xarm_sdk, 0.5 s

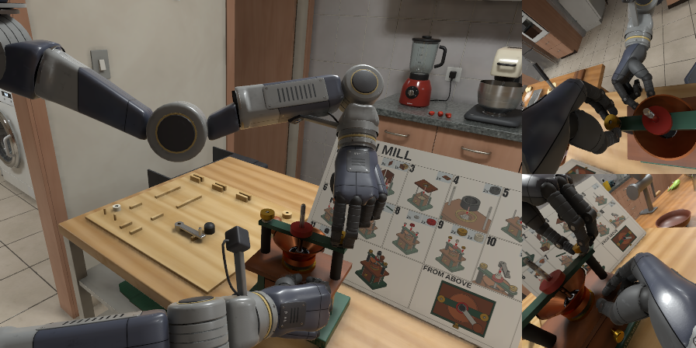R 512 -36 988, 44 80 -41, 88 -48 1, 0, tips 19 34 124, 17 55 124, 6 44 73, -10 40 64, -21 40 58. L 570 -30 1065, 0 -1 -100, 43 90 -1, 18, tips 16 -30 124, 24 -63 125, 6 -64 125, -10 -43 56, -22 -42 51. Base. Camera 269 -473 1392, 31 86 -40, 94 -33 3
right.set_servo_cartesian([511.9, -36.1, 987.7, 178.5, -65.8, 62.9])
right.set_gripper_position(0)
right.move_thumb(18.6, 34.3, 123.8)
right.move_index(17.3, 54.8, 123.6)
right.move_middle(6.3, 43.8, 72.8)
right.move_ring(-9.7, 40.1, 64.4)
right.move_little(-21.5, 39.5, 58.4)
left.set_servo_cartesian([570.2, -30.4, 1065.0, -179.5, 0.1, 154.7])
left.set_gripper_position(159)
left.move_thumb(16.2, -30.2, 123.8)
left.move_index(23.9, -62.6, 124.7)
left.move_middle(6.1, -63.6, 124.7)
left.move_ring(-9.9, -42.8, 56.2)
left.move_little(-21.5, -41.6, 51.0)
base.move(0.0, 0.0, 0.0)

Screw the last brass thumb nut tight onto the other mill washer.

right.set_servo_cartesian([511.7, -34.5, 977.6, 180.0, -64.8, 61.9])
right.set_gripper_position(29)
right.move_thumb(15.5, 33.3, 124.0)
right.move_index(15.4, 60.0, 125.3)
right.move_middle(6.3, 43.8, 72.9)
right.move_ring(-9.8, 40.5, 64.0)
right.move_little(-21.3, 39.5, 58.5)
left.set_servo_cartesian([571.1, -31.6, 1065.4, -179.9, -0.1, 197.1])
left.set_gripper_position(187)
left.move_thumb(16.0, -29.1, 123.8)
left.move_index(23.8, -64.0, 124.9)
left.move_middle(6.1, -64.8, 124.6)
left.move_ring(-9.9, -41.7, 56.2)
left.move_little(-20.9, -41.4, 51.1)
